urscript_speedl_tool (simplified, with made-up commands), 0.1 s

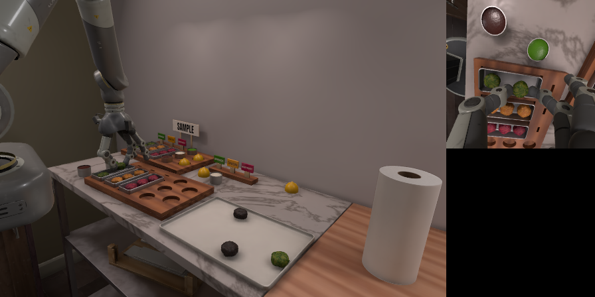R -345 331 932, 1 100 2, 49 -3 87, 29, tips 0 -27 176, 30 94 176, 0 26 178, -30 95 176. Base. Camera 392, 1 28 96, 100 -3 0

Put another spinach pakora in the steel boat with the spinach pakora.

speedl(in_tool([0.003, -0.001, 0.052, 0.00, 0.00, 0.00]), a=5)
rq_move(231)
set_thumb([0.000, 0.000, 0.000])
set_index([0.000, 0.000, 0.000])
set_middle([0.000, 0.000, 0.000])
set_ring([0.000, 0.000, 0.000])
set_base([0.000, 0.000, 0.00])
